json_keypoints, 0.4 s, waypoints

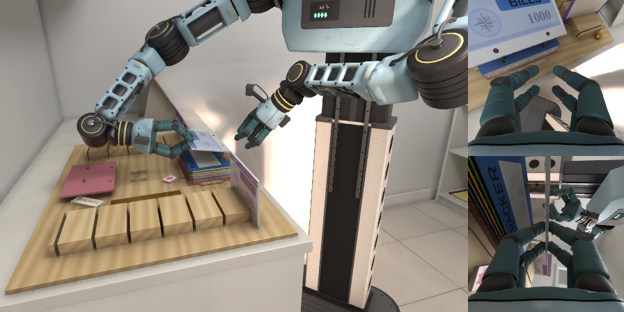R 302 -310 898, -66 73 -18, -14 11 98, 0, tips 19 -5 130, 19 8 130, -19 7 130, -19 -6 130. L 174 -219 886, 6 -70 -71, -91 -34 25, 19, tips 19 18 131, 19 -18 131, -19 -18 131, -19 18 131. Base. Camera 894 213 1140, -79 -51 -34, -54 84 -2
{"right": {"points": [380.5, -398.6, 918.8, 303.3, -311.6, 887.8, 300.5, -309.3, 907.4], "thumb": [18.7, -5.0, 129.8], "index": [18.6, 7.6, 130.1], "middle": [-18.6, 7.1, 130.2], "ring": [-18.6, -5.6, 130.0]}, "left": {"points": [166.8, -135.5, 972.1, 156.3, -225.8, 891.4, 192.1, -212.4, 881.4], "thumb": [18.6, 17.6, 130.7], "index": [18.6, -18.1, 130.8], "middle": [-18.6, -18.1, 130.9], "ring": [-18.6, 18.1, 131.1]}, "base": [0.0, 0.0, 0.000]}

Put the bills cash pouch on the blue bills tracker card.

{"right": {"points": [378.6, -401.7, 908.0, 302.2, -313.3, 879.0, 299.5, -311.4, 898.9], "thumb": [18.7, 28.0, 104.8], "index": [18.6, -38.2, 82.8], "middle": [-18.6, -38.5, 81.9], "ring": [-18.6, 38.4, 83.0]}, "left": {"points": [166.9, -135.4, 972.1, 156.2, -225.8, 891.4, 192.4, -212.3, 881.4], "thumb": [18.6, 17.8, 130.5], "index": [18.6, -18.4, 130.4], "middle": [-18.6, -18.4, 130.4], "ring": [-18.6, 18.1, 130.4]}, "base": [-0.1, 0.2, 0.000]}
